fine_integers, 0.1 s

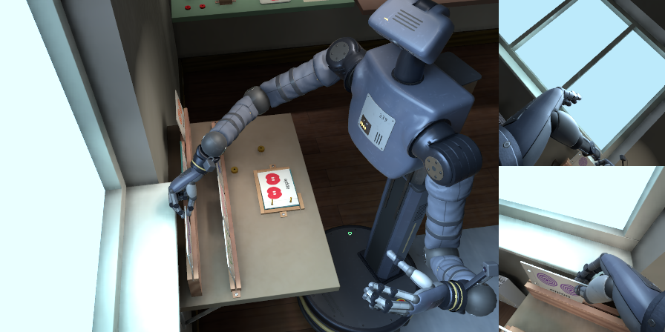R 679 -110 212, 15 45 -88, 95 -31 0, 0, tips 15 40 125, 24 54 126, 6 54 125, -10 40 65, -22 39 59. L 391 380 443, 48 -87 13, -83 -50 -26, 96, tips 15 12 123, 21 -106 124, 4 -106 125, -13 -107 122, -28 -104 102. Camera 826 687 1313, -27 -60 -75, -90 43 -2
67886,-10969,21168,-22604,-16490,-5697,0,1468,3973,12457,2368,5431,12567,623,5447,12540,-972,4014,6542,-2152,3888,5931,39111,38036,44345,13865,-10864,18437,9600,1501,1196,12309,2112,-10564,12424,395,-10617,12530,-1256,-10692,12153,-2815,-10437,10222

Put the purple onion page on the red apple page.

67855,-11002,22489,-22584,-16490,-5684,0,1670,5485,11945,2168,4731,12267,578,4895,12297,-973,4017,6279,-2049,3888,5668,39158,38024,44331,13871,-10859,18437,9600,1501,1195,12309,2112,-10564,12424,394,-10617,12530,-1257,-10692,12153,-2816,-10437,10222
